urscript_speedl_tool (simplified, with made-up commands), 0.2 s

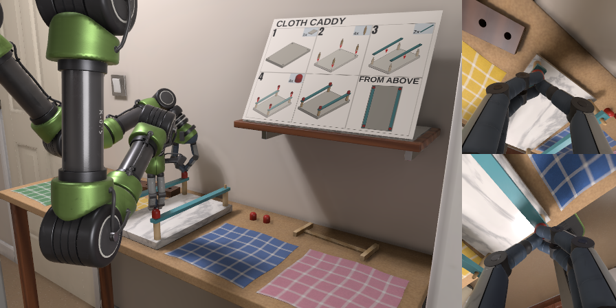R -197 380 976, 0 100 0, 37 0 -93, 0, tips 0 -4 144, 12 5 145, -12 3 146. L -157 380 1321, 0 100 1, 100 0 -8, 0, tips 0 4 144, 12 -3 145, -12 -5 146. Base. Camera 501, 0 24 97, 100 -1 0

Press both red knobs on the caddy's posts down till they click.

right: speedl(in_tool([0.002, -0.003, 0.004, 0.00, 0.00, 0.00]), a=5)
right: rq_move(255)
right: set_thumb([0.000, 0.034, -0.021])
right: set_index([0.000, -0.031, -0.014])
right: set_middle([0.000, -0.027, -0.017])
left: speedl(in_tool([-0.001, 0.000, 0.003, 0.00, 0.00, 0.00]), a=5)
left: rq_move(255)
left: set_thumb([0.000, -0.085, -0.056])
left: set_index([0.000, 0.069, -0.041])
left: set_middle([0.000, 0.065, -0.041])
set_base([0.000, 0.000, 0.00])
